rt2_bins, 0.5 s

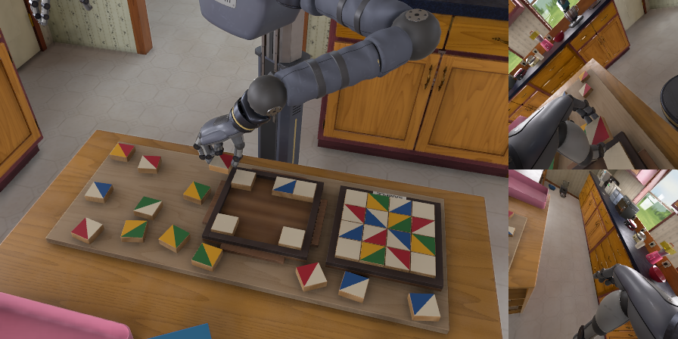R 484 -158 263, 0 0 -100, 100 0 0, 96, tips 15 -12 123, 21 106 124, 4 106 125, -13 107 122, -28 104 102. L 416 353 81, 0 0 -100, -48 88 0, 40, tips 15 -19 124, 24 -74 125, 6 -75 125, -10 -41 57, -21 -40 52. Base. Camera 873 974 754, -49 -55 -68, -75 67 0

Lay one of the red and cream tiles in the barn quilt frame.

0 128 128 128 128 128 128 0 128 128 128 128 128 128 128 128 128 128 128 128 128 128 128 138 176 116 128 129 143 189 128 129 128 128 127 128 128 128 128 127 127 128 128 127 127 128 128 128
